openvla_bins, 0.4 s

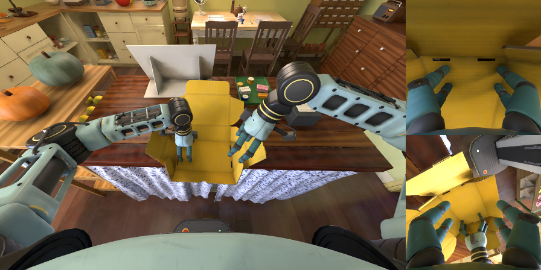R 119 32 430, -29 61 74, -41 62 -67, 79, tips 18 -48 131, 19 48 131, -19 48 131, -19 -48 131. L -68 62 585, 0 59 81, 6 -80 59, 80, tips 19 48 131, 19 -48 131, -19 -48 131, -19 48 131. Base. Head -1 54. Camera 1424, 0 -59 -81

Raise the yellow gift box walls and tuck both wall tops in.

88 172 127 144 127 48 182 128 128 128 128 128 128 128 128 128 128 128 128 128 128 128 128 128 128 149 128 128 128 128 128 128 128 129 127 128 128 128 128 128 128 128 128
